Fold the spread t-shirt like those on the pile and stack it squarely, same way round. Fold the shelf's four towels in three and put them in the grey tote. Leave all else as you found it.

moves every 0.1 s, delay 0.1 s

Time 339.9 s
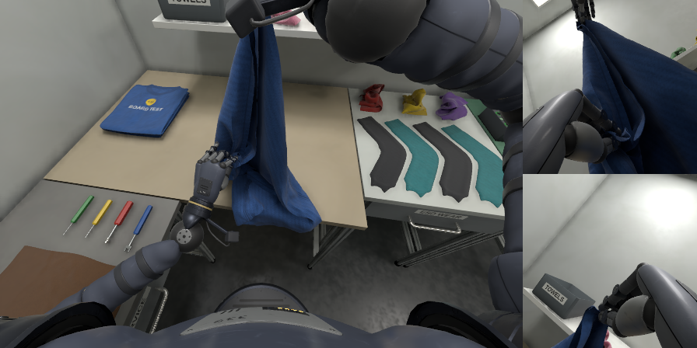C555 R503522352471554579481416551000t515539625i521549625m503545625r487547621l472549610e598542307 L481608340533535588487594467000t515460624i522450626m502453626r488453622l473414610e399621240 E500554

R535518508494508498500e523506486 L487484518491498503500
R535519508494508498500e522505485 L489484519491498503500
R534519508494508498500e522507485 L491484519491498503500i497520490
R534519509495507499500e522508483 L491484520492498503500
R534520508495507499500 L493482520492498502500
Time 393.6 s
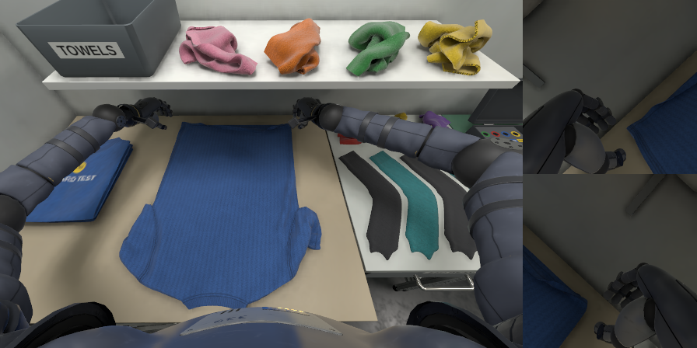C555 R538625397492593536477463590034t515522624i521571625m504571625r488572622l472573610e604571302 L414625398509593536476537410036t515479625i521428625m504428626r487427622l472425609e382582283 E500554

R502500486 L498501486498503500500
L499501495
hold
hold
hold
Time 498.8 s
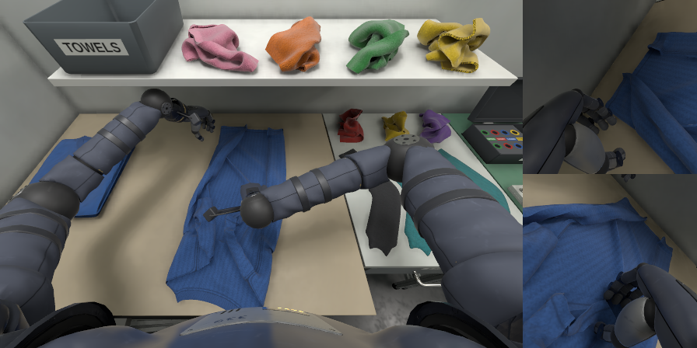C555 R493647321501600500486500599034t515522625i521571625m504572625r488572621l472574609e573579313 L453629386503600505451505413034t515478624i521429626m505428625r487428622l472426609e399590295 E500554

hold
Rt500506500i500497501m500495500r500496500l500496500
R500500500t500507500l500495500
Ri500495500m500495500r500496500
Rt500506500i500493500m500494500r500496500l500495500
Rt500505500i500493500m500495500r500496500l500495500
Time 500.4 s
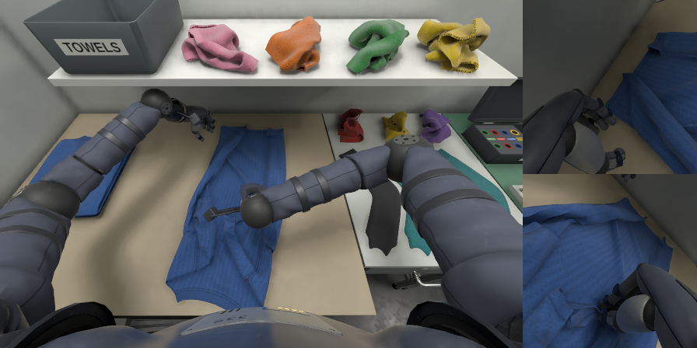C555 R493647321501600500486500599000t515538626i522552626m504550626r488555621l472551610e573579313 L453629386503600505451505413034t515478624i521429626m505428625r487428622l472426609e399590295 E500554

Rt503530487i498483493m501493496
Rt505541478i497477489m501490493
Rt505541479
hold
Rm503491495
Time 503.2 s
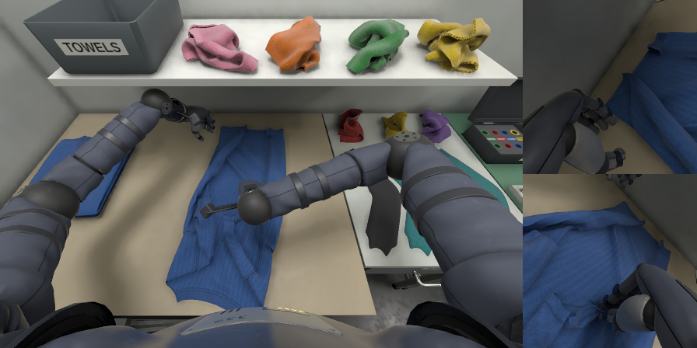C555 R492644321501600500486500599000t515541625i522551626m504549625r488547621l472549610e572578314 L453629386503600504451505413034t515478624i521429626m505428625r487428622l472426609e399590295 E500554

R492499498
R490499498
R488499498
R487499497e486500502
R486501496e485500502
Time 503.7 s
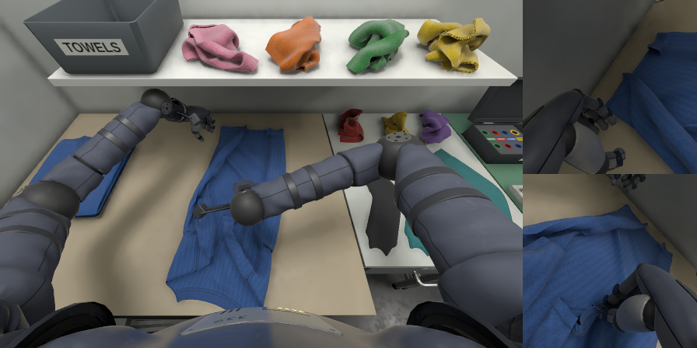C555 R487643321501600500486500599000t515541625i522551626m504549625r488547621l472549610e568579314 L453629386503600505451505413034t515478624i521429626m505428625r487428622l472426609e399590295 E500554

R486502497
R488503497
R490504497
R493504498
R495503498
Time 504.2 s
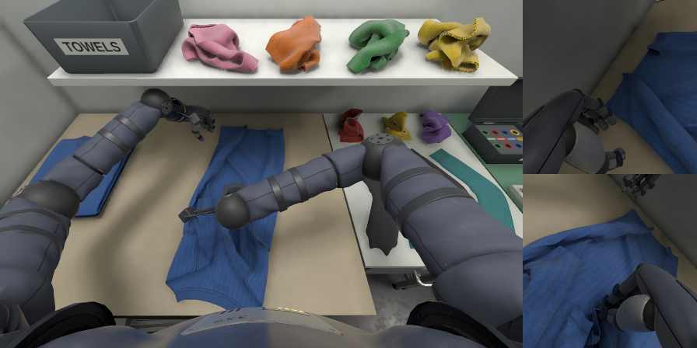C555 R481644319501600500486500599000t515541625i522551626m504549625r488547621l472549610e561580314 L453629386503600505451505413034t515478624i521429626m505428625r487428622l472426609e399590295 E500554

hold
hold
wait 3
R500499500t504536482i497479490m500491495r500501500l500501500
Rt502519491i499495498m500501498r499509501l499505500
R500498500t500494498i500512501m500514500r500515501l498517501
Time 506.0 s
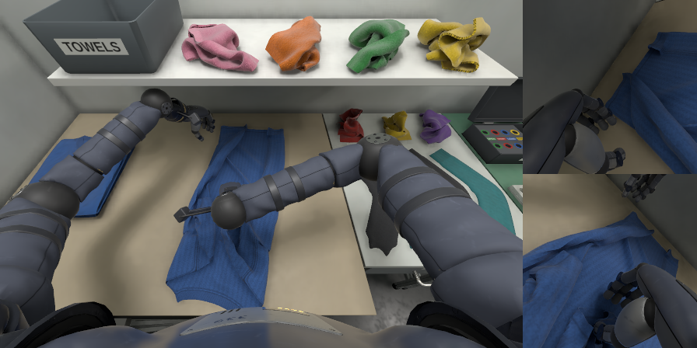C555 R479642319500600500485500599035t515522624i521571625m504572625r488572621l472574609e560579315 L453629386503600504451505413034t515478624i521429626m505428625r487428622l472426609e399590295 E500554

R501483497500489500500e509482505
R502483496500487500500e511482504
R503485495500486500500e514484503
R504487494500485500500
R505489493500485500500
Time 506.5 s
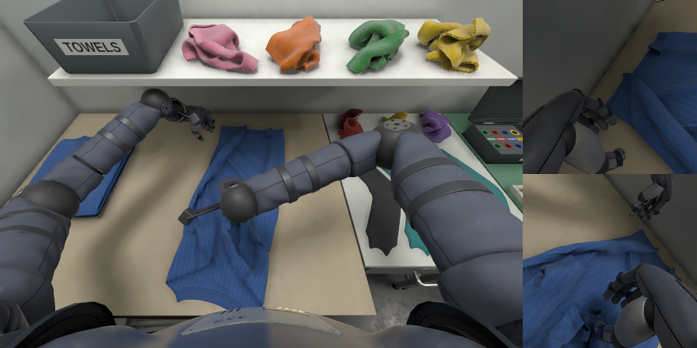C555 R480634317500600500465500594035t515522624i521571625m504572625r488572621l472574609e566572316 L453629386503600505451505413034t515478624i521429626m505428625r487428622l472426609e399590295 E500554

R505490492500484500500
R505492491500485500500
R505494492500486500500
R504497492500488500500
R504498494500491500500
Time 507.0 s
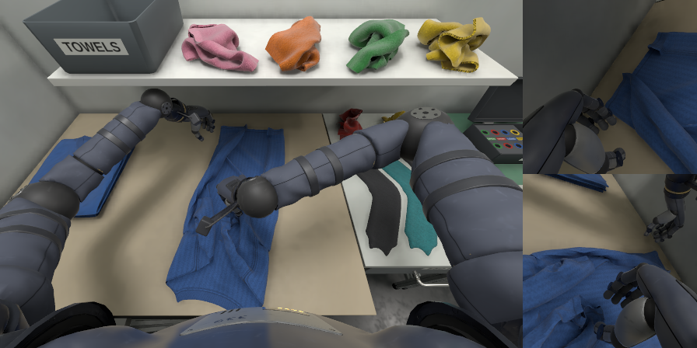C555 R482629313500600501440499580035t515522624i521571625m504572625r488572621l472574609e574566316 L453629386503600504451505413034t515478624i521429626m505428625r487428622l472426609e399590295 E500554

R503499496499494500500
hold
R500500499
hold
hold
R504500505501501500500
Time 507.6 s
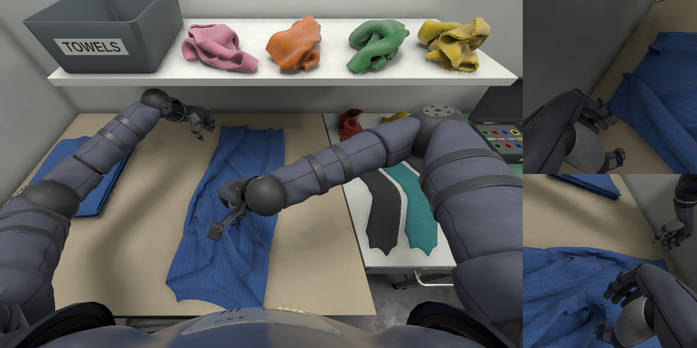C555 R484629311500600500433500574035t515522624i521571625m504572625r488572621l472574609e577565316 L453629386503600504451505413034t515478624i521429626m505428625r487428622l472426609e399590295 E500554

R509500512501502500500e510493499
R516500521500504500500
R521500528500505500500 L501500501
R525500534500506501500 L501500502
R527500539501507501500 L502500503499500501500
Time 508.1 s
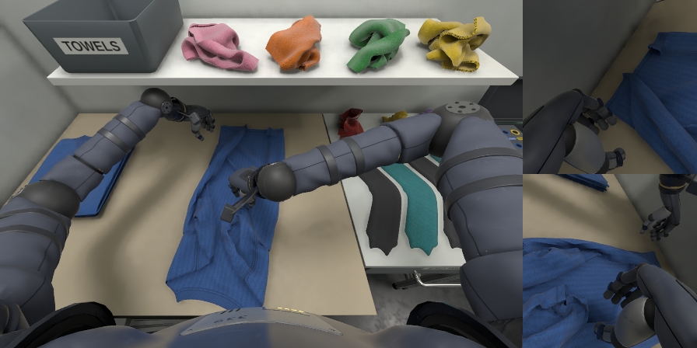C555 R491628321500600501437499578035t515522624i521571625m504572625r488572621l472574609e584562314 L453628386503600504451505413034t515478624i521429626m505428625r487428622l472426609e399590295 E500554

R526500541501507500500e521492492 L502500504
R524500541501507500500e518492493 L502501504
R522501541500507500500e514495494 L502501505
R521501542500507500500e511497495 L503500506
R519500542501507500500e507497497 L504500507
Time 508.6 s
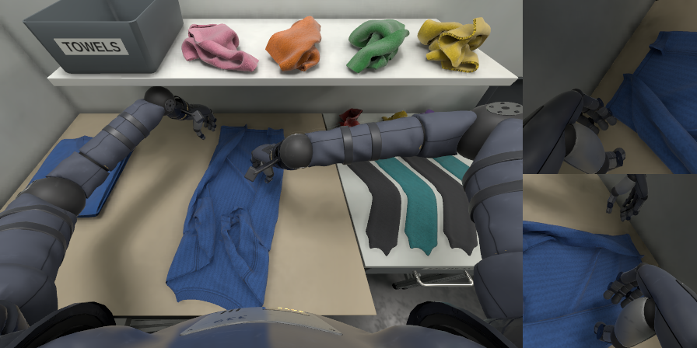C555 R505629343500600501448499585035t515522624i521571625m504572625r488572621l472574609e595559310 L454629388502600504451504413034t515478624i521429626m505428625r487428622l472426609e401590297 E500554

R518501542501507501500e502498499 L504501506
R515501542501507501500e498499501 L504501507
R513501542501507500500e494500503 L504501508499500500500
R510501542501507500500e490500505 L505502509499499501500
R509502543500507500500e487501506 L506502510
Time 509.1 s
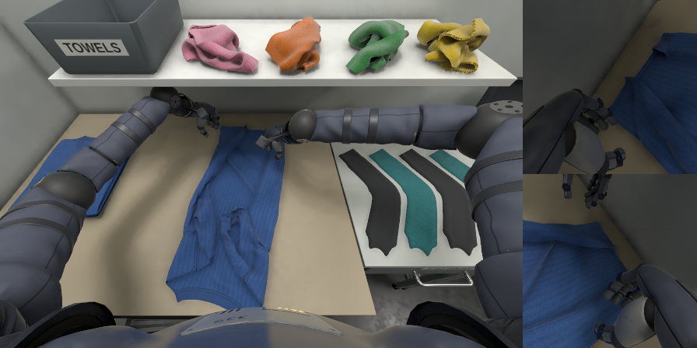C555 R513630366499600502460498592035t515522624i521571625m504572625r488572621l472574609e595559310 L456630392502600503451503413034t515478624i521429626m505428625r487428622l472426609e405589300 E500554

R508505544500507500500e483503507 L508505513500499500500
R507508544500508500500e479506508 L511508517499498500500
R506511544500508499500e472509510 L514510520499498501500
R505513544499507499500e468511509 L516512523499498501500
R504512541500507500500 L515512523
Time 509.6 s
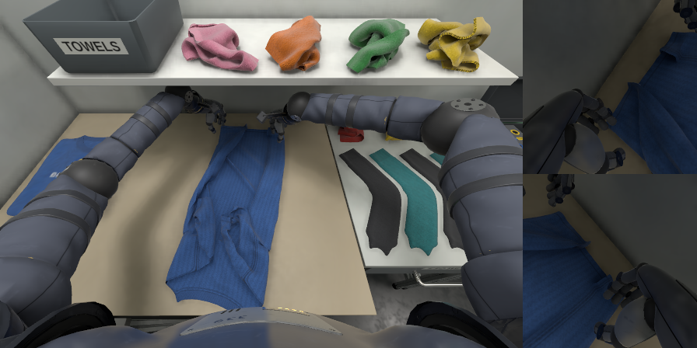C555 R518634390500600501473499596035t515522624i521571625m504572625r488572621l472574609e584561314 L462634401501600501453501412034t515478624i521429626m505428625r487428622l472426609e415588306 E500554

R502512536500506500500 L514512520500499500500
R501509526500504500500 L511509515500499500500
R500505517500503500500 L507506510500499501500
R500503508 L503502505
hold
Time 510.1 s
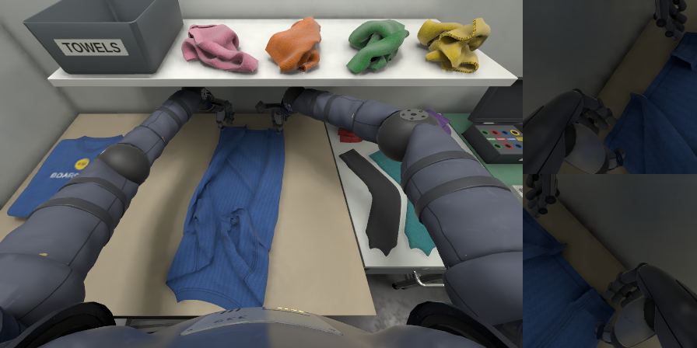C555 R519639404500600499481500598035t515522624i521571625m504572625r488572621l472574609e568568317 L468639409500600500455500411034t515478624i521429626m505428625r487428622l472426609e432584313 E500554

hold
hold
R500502500 L500503500
R500505501 L501506500
R500510501 L502510500
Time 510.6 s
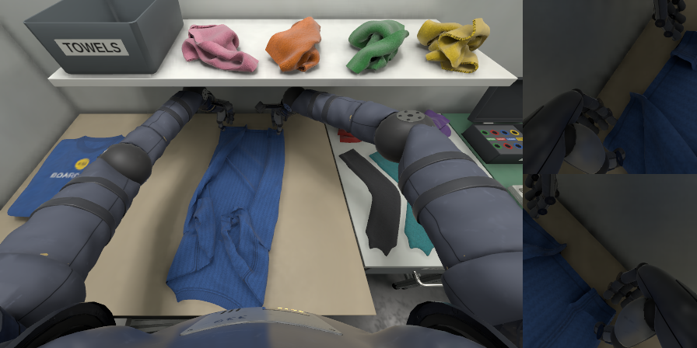C555 R519639405500600500481500598035t515522624i521571625m504572625r488572621l472574609e567568317 L468639410500600500455500411034t515478624i521429626m505428625r487428622l472426609e433584313 E500554

R501514500 L502513500
R500516500 L503515500
R500515501 L502515500
R500512500 L501512500
R501507500 L501508500
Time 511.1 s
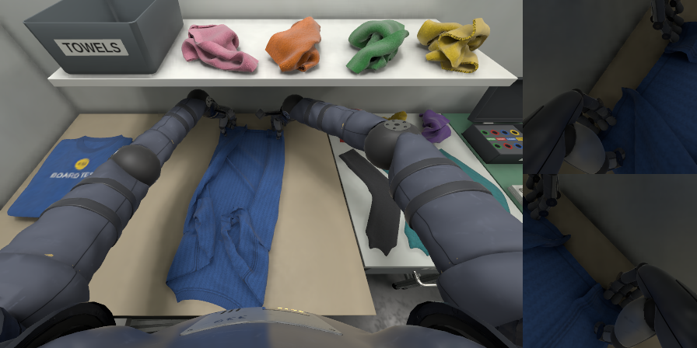C555 R519647405500600500481500598035t515522624i521571625m504572625r488572621l472574609e564573316 L469647410500600500455500411034t515478624i521429626m505428625r487428622l472426609e437585313 E500554

R500503500 Lm499500500
R500503500m499500500
Lt500500501i500499500
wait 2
Rt500504500i500496500m500496500r500496500l500495500 Lt500495500i500504500m500503501r500505500l500504500
Rt500505500i500495500m500495500 Lt500493500i500505500m500504501r500506500
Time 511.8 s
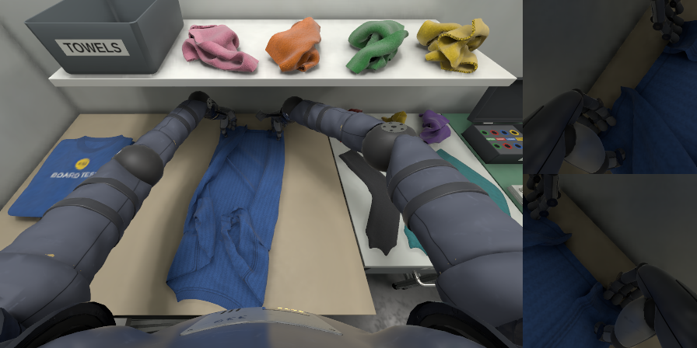C555 R519648406500600500481499598034t515522624i521571625m504571625r488572621l472574609e563574316 L470648410500600501455501411034t515478625i521430625m504429625r487428622l472426609e439585314 E500554

Ri500495500r500495500l500495500 Lm500505500r500506500l500505500
Rt500505500i500494500m500496500r500495500l500495500 Lt500494500i500505500m500506500r500506500l500505500
Rt500505500i500494500m500496500l500495500 Lt500494500i500505500m500505500r500506500l500505500
Rt500505500i500494500m500496500r500495500l500495500 Lt500494499i500505500m500505500r500506500l500506500
Rt500505500i500494500m500496501r500495500l501495500 Lt500493499i500506500m500505500r500506499l500506500
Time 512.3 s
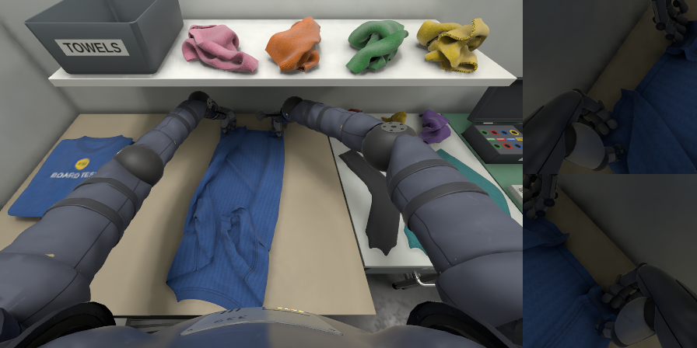C555 R519648406500600500481499598022t515527625i521564626m504565625r488565621l472566609e563574316 L470648410500600501455501411021t515471625i521436626m504436625r487437622l472433610e439585314 E500554

Rt500505500i500494500m500496501l500495500 Lt500493499i500506500m500505500r500506499l500506500
Rt500506499i500493499m500495500r500495500l500495500 Li500506500m500505500r500506500l500506500
Rt500507499i500493499m500494499r500495500l500495500 Lt500495500i500506500m500506500r500505500l501506500
Ri500493499m500494499r500495500l500495500 Lt500495500i500507500m500506500r500505500l501506500
Rt500505500i500495500m500495500r500495500l500495500 Lt500495500i500507500m500506500r500506500l500506500
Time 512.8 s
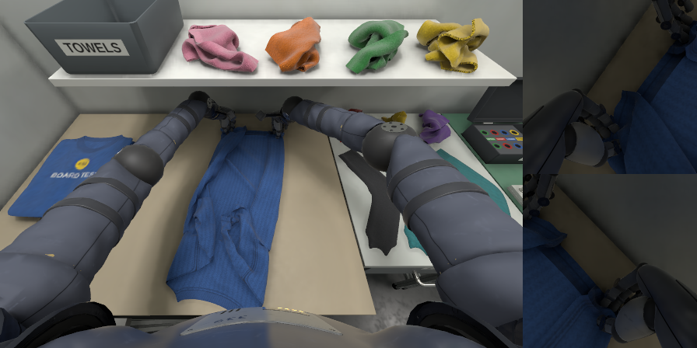C555 R519648406500600500481499598011t515532625i521557626m504560626r488559622l472559609e563574316 L470647410500600501455501411008t515465625i521442626m504442626r487444622l472441610e439585314 E500554

Rt500505500i500495500m500495500r500495500l500495500 Lt500493499i500508498m500506499r500506500l500506500
Rt500506500i500494499m500495500r500495500l501495500 Lt500492499i500508497m500506499r500505500l500505499
Rt500507499i500494498m500494499r500495500l501495500 Lt500494499m500506499
Rt500503499m501494499r500494500 Lt501482494i499509497m501504498
Rm501493500 Lt503469487i498516493m501507496
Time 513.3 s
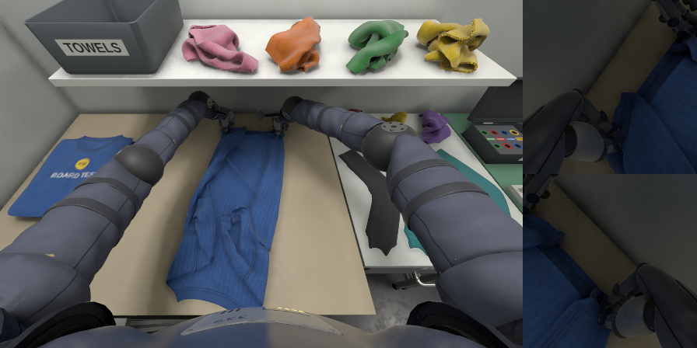C555 R519647406500600500481500598002t515535626i522551626m503553626r487551622l472551609e563574316 L470647410500600501455501411000t515464626i521451625m503450626r487452622l472451609e439585314 E500554

Rt500512496i499495498m501497498 Lt505459479i497521489m501509494
Rt502526491i498489496m500495497
Rt504538483i497483492m501492494 Lm501507496
Rt505540480i497480490
Rm501490494
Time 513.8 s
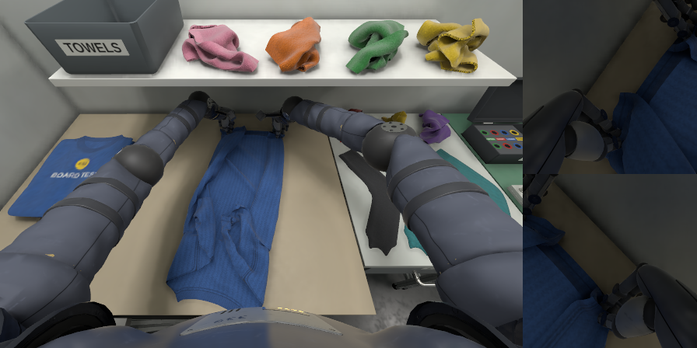C555 R519648406500600500481500598000t515536625i522550626m504552626r487547622l473549609e563574317 L470648410500600500455500411000t515462625i521449626m503454623r487453622l472451609e439585314 E500554

hold
Rt504538481
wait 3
R500498500 L500498499
R500492499 L500492499
R500485497503500500500 L499485497502500499500
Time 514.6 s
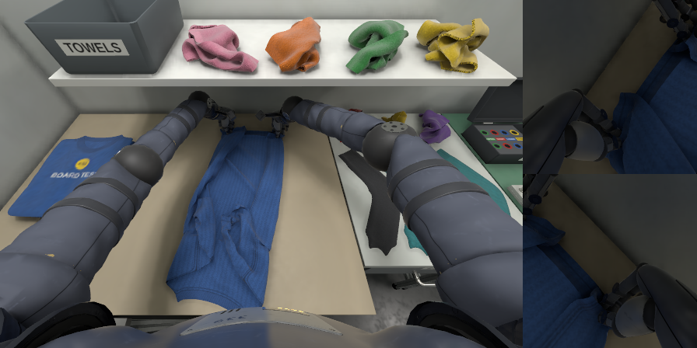C555 R519647405500600500481500598000t516537625i522551626m504553626r487547622l473549609e564574316 L470647410500600500455500411000t515462625i521449626m503454623r487453622l472451609e438585314 E500554

R501480495506500500500e522482502 L499480495505500497500
R501480493507500501500 L499481493507500496500i497523489
R500484493508500502500 L499485493508500496500
R499491495507500502500 L499490496506500497500
R500497497505500502500 L500496497504500498500e488503494
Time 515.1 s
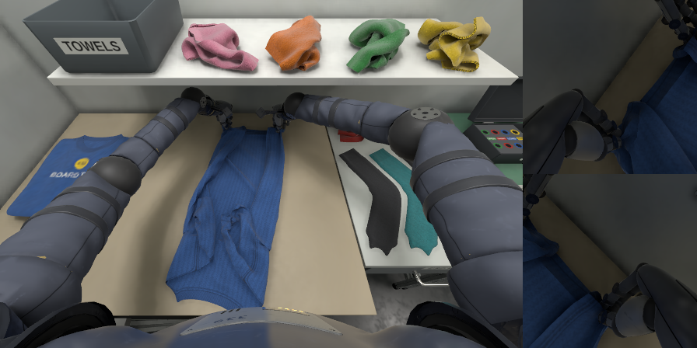C555 R519638403499599511481489598000t515538625i522551626m504553626r487547622l473549609e574566316 L469638408504599510456511411000t515462625i521449626m503455623r487453622l472451609e425590309 E500554

R500499499
L500500499501500499500
hold
hold
L500500500
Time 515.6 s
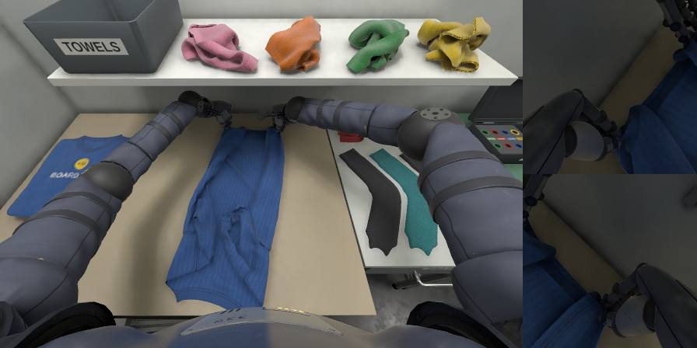C555 R519637402497599515481485597000t515538625i522551626m504553626r487547622l473549609e577566316 L469637407507599514456515412000t515462625i521449626m503455623r487453622l472451609e421591307 E500554

hold
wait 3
R501492494505500501500 L498491495505500498500
R501483488511500502500 L497483489510500495500
R502478484513500502500 L495480485512500494500
R501480485512500502500e523501492 L497480486511500494500
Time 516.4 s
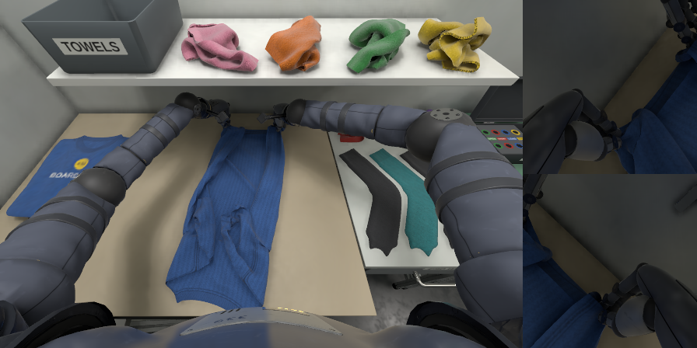C555 R519634400496597522482477596000t515538625i522551626m504553626r487547622l473549609e582566314 L469634405510597521457523413000t515462625i521449626m503455623r487453622l472451609e416593303 E500554

R501488492508500502500e512501496 L498488492507500497500
R500497498 L500497498502500499500
L500501501
hold
hold
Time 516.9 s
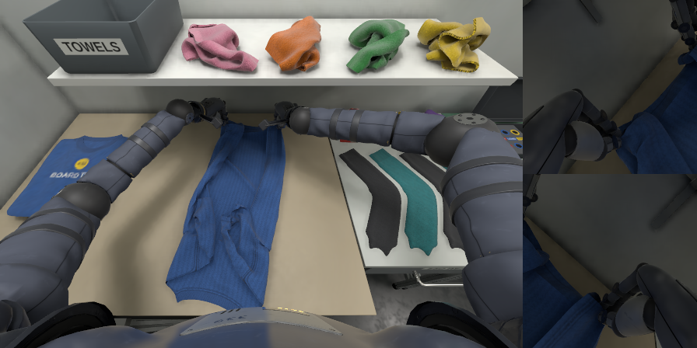C555 R519628397494594534482465592000t515538625i522552626m504553626r487547622l473549609e588566312 L468628402515594531458534416000t515462625i521449626m503455623r487453622l472451609e409596298 E500554

hold
hold
hold
hold
hold
hold
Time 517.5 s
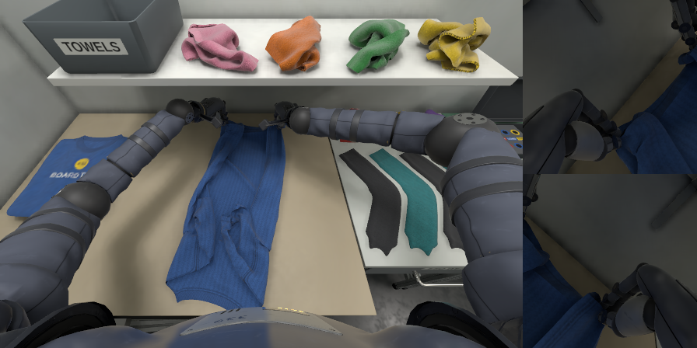C555 R519628397494594534482466592000t515538625i522552626m504553626r487547622l473549609e588566312 L468628402515594531458534416000t515462625i521449626m503455623r487453622l472451609e409596298 E500554

hold
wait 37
R500497498502500500500 L500497498502500499500
R500494496503500501500 L499494495503500498500
R500491492505500501500 L497491492505500498500
R499488488508500501500 L497488489507500497500
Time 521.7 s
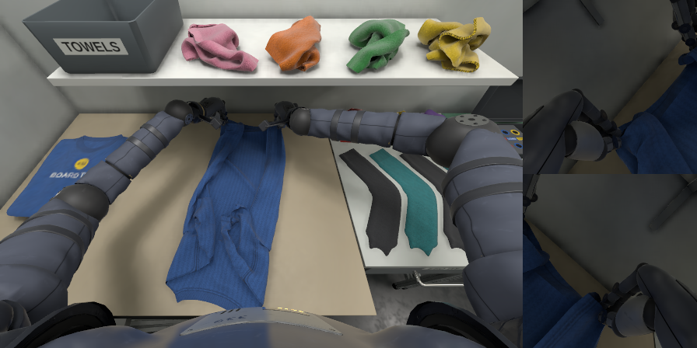C555 R519627396493593536483463591000t515538625i522552626m504553626r487547622l473549609e589566311 L468627401516593533459537417000t515462625i521449626m503455623r487453622l472451609e408597297 E500554

R499485485510500502500 L496485486509500496500
R498483483511500502500 L495484484509501495500
R497483481511500502500 L494483482510501495500
R496483480511500502500e511505493 L494484481510500495500t506471483
R496484478511500502500e509504494 L493484480510500495500
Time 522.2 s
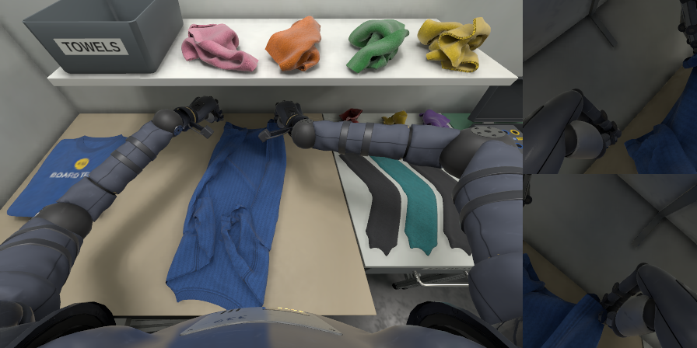C555 R518620390491586550484449584000t515538625i522552626m504554626r487547622l473549609e596570307 L465620395522586545461551423000t513453623i522450625m503455623r487453622l472451609e400601288 E500554

R496484478510500502500 L493483480510500495500
R495484476510500503500 L492483478509500495500t502500500i499502499m501496502r500496500l500496500
R494484474510500503500 L492484476509500495500
R493484472510500502500e503506496 L491485475509500496500t502494498i499506497m501498501
R492485471509500501500m501487494e501505498 L490486474508500496500t502484493i499512495m500501500
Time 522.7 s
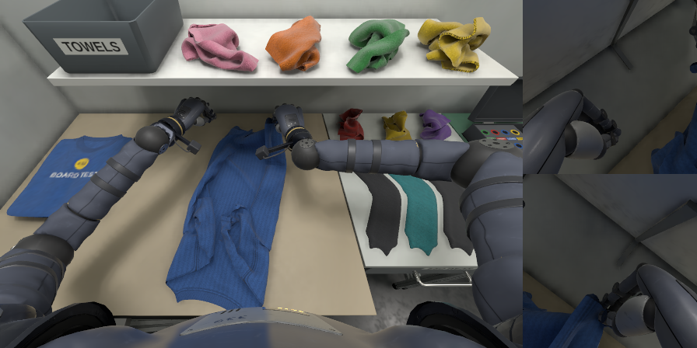C555 R515609376487573568487431571000t515538625i522552626m504554626r487547622l473549609e601574304 L461609383530573562468569435000t515455623i521448626m504453623r487450622l472448609e394607274 E500554

R492488471507500501500e499505499 L490487473507500497500t501487494i499510496m499500500
R492491471505500501500t504537481 L492490474505500498500t500495497i499506498m499498501
R493492473504500501500i496478490m500487493 L493492476503500498500t500503500i499502500m499497502
R494494477 L495494478502501498500t500502500
R495496483502500500500 L496496483i500503499
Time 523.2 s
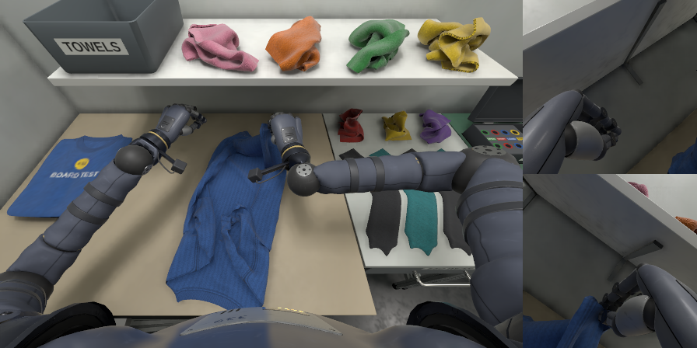C555 R511603363486564576488423563000t516538625i522552626m505554627r487547622l473549609e601577303 L457603371534564569471577443000t514453622i522447626m503453624r487449622l472447609e389610259 E500554

R496498488t504538481i496478489m500486493e497501502 L497498489501500500500
R498499494
L500500499
Lm500499500
Ri497476489
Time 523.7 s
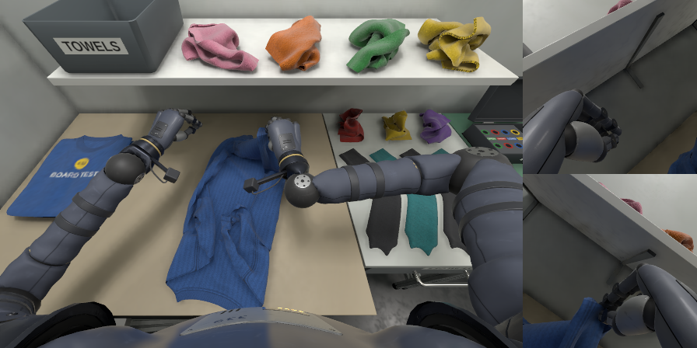C555 R509601356486562577488421561000t515539625i522552626m506554627r487547622l473549609e599578303 L455601364535562570472578444000t514456623i523448626m503451625r487449622l472447609e387610254 E500554

hold
Ri497476489
hold
Rt505538480
hold
hold
Lm501500500
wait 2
L501502502499500501500t500503500i500498500m500497500r500497500l499497501
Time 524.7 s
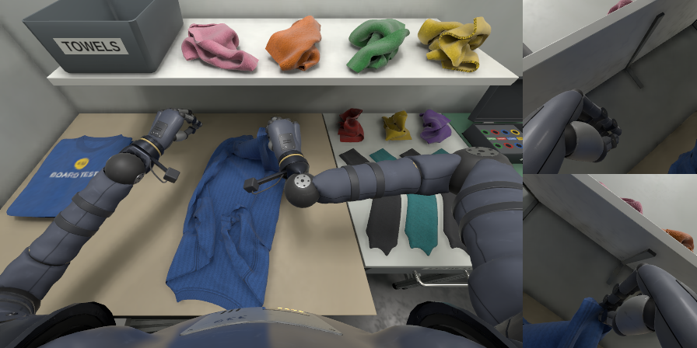C555 R509601356486562577488422561000t515539625i521552626m506554627r487547622l473549609e599578303 L455601364535562570472578444000t514456623i523448626m504450625r487449622l472447609e387610254 E500554

L501504505498501502500t499516501i501487502m499485502r500488501l498488502
L502507509495502504500t499528501i501475501m499472503r500479500l499479502
L502511514492503507500t500528500i500475500m500479500r500476500l501477500
L504514518490504509500t500519500i499483499r501485499
L505516520489505511500t501508500i498492499m501493498r500490499l502491499
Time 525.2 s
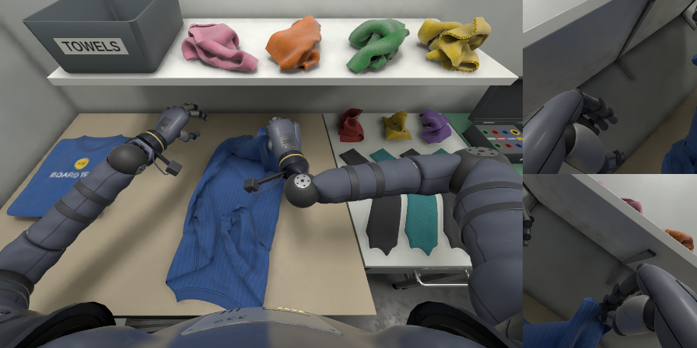C555 R509601356486562577488422561000t515539625i521552626m506554627r487547622l473549609e599578303 L456605369532571563464570439042t514482624i523424627m503426627r487427622l471425611e384605260 E500554

L506517521489505512500l501495499
L506517522488505511500i499500499r500497500
L507517522489506511500e507476536
L508516522491507513500
L510516521493508513500t501499501
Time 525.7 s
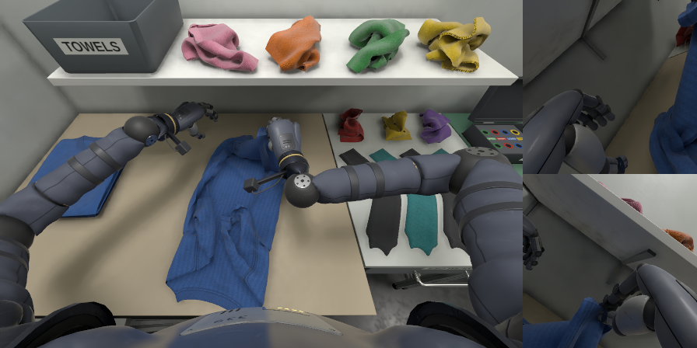C555 R509601356486562577488422561000t515539625i521552626m506554627r487547622l473549609e599578303 L459616380520588544444547432051t514487624i521420626m504421625r487420622l473418609e385591279 E500554

L512516521494509513500
L513517521494510513500
L514517522494510513500
L513516520495509512500
L513513518495507511500
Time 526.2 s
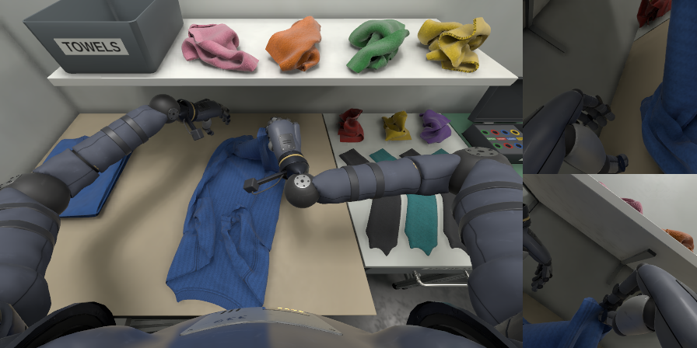C555 R509601356486562577488422561000t515539625i521552626m506554627r487547622l473549609e599578303 L465625391504595531424523439050t515486625i521420626m504421625r488420622l473418609e397585296 E500554

L511510514496506509500
L508507510498504507500
L504504505499502504500
L501501502
L499500500
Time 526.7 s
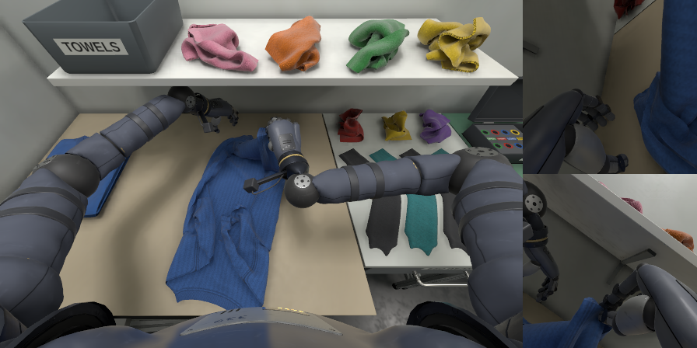C555 R509601356486562577488422561000t515539625i521552626m506554627r487547622l473549609e599578303 L469630397494596526417510445050t515486625i521420626m504421625r488420622l473418609e409583306 E500554

hold
hold
L503501500499501500500
L508502499498502500500
L516503499497503500500
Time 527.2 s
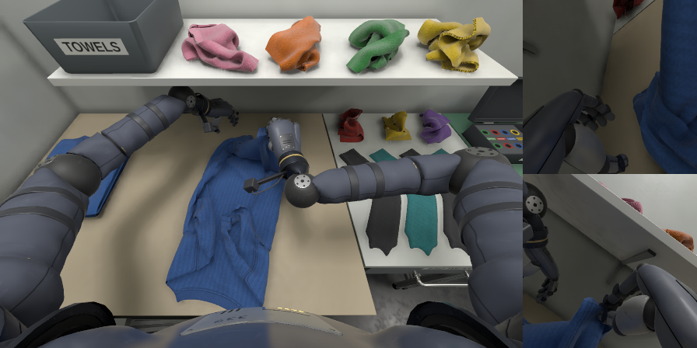C555 R509601356486562577488422561000t515539625i521552626m506554627r487547622l473549609e599578303 L470630397494597525417509446050t515486625i521420626m504421625r488420622l473418609e409583306 E500554

L522505499495505500500
L524508499494507500500
L523511499493507500500
L519513499492506500500
L514512500492505499500
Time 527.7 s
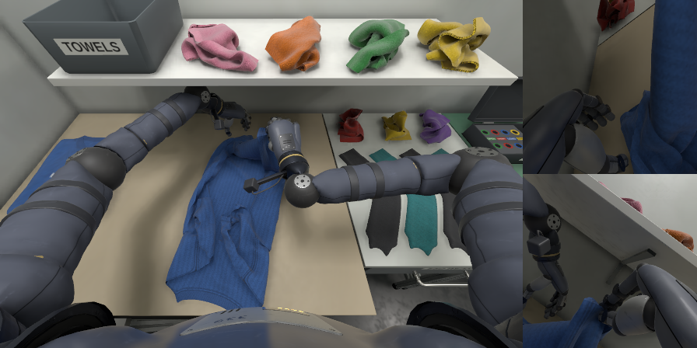C555 R509601356486562577488422561000t515539625i521552626m506554627r487547622l473549609e599578303 L482635395496599515411504454050t515486625i521420626m504421625r488420622l473418609e420583310 E500554

L508510500493503499500
L504508500495501500500
L502505499
L501501499499500500500
hold
